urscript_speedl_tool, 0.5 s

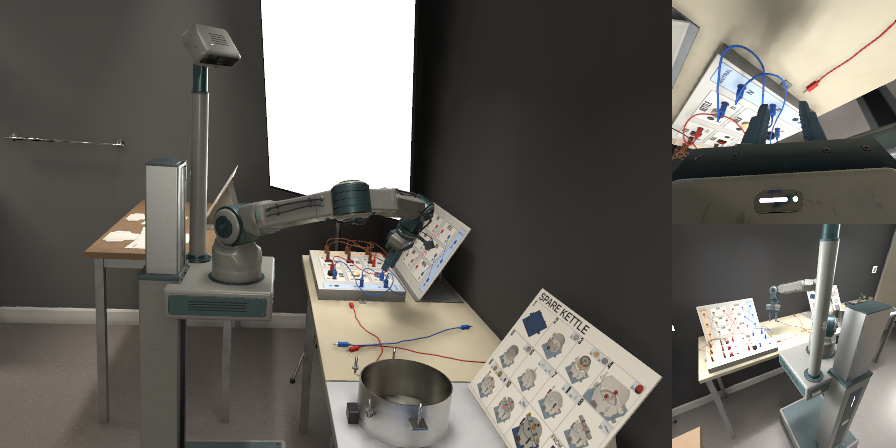R 210 533 1726, -32 92 23, -55 2 -84, 37. Base. Camera 683, 2 23 97, 100 -7 0

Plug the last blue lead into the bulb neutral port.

speedl(in_tool([0.224, 0.001, -0.038, -0.08, 1.00, -0.97]), a=5)
rq_move(170)
set_base([0.000, 0.000, 0.000])
